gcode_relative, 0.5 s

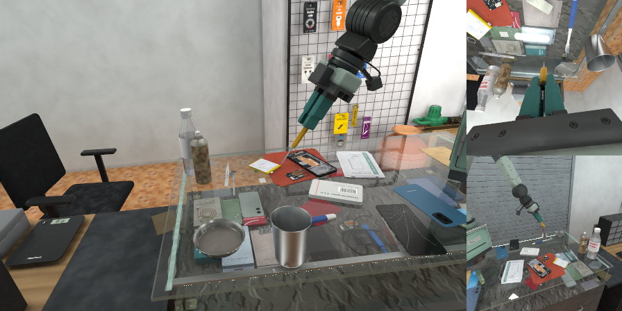R 317 -382 223, 36 -37 -86, 52 84 -14, 10. Camera 861 -116 441, -67 -60 -44, -64 76 -7

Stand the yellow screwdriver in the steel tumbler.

G91 G1 X109.9 Y62.8 Z6.6 A9.9 B4.4 C0.1 S6.7
